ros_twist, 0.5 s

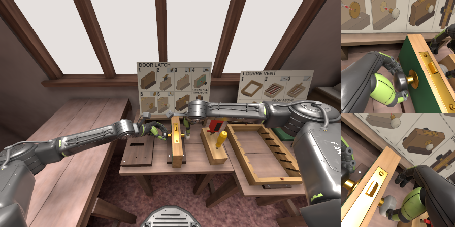R 494 -87 112, -10 -4 -99, 100 1 -10, 59, tips 14 8 124, 24 82 125, 6 82 125, -10 40 66, -21 39 60. L 467 35 89, -14 -71 -69, -98 -1 21, 39, tips 15 -19 124, 24 -73 125, 6 -73 125, -10 -43 56, -22 -42 51. Base. Head 0 43. Camera 106 1 593, 72 0 -69, 0 -100 0

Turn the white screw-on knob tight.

right_twist: {linear: {x: -0.043, y: -0.001, z: 0.006}, angular: {x: 0.00, y: 0.00, z: 0.00}}
right_gripper: {position: 0.051}
right_thumb: {thumb_x: 0.003, thumb_y: 0.007, thumb_z: 0.000}
right_index: {index_x: 0.000, index_y: 0.000, index_z: 0.000}
right_middle: {middle_x: 0.000, middle_y: 0.000, middle_z: 0.000}
right_ring: {ring_x: 0.000, ring_y: 0.000, ring_z: 0.000}
right_little: {little_x: 0.000, little_y: 0.000, little_z: 0.000}
left_twist: {linear: {x: 0.000, y: 0.000, z: 0.000}, angular: {x: 0.00, y: 0.00, z: 0.00}}
left_gripper: {position: 0.024}
left_thumb: {thumb_x: 0.000, thumb_y: 0.000, thumb_z: 0.000}
left_index: {index_x: 0.000, index_y: 0.000, index_z: 0.000}
left_middle: {middle_x: 0.000, middle_y: 0.000, middle_z: 0.000}
left_ring: {ring_x: 0.000, ring_y: 0.000, ring_z: 0.000}
left_little: {little_x: 0.000, little_y: 0.000, little_z: 0.000}
cmd_vel: {linear: {x: 0.000, y: 0.000}, angular: {z: 0.000}}
head: {pan: 0.00, tilt: 0.00}
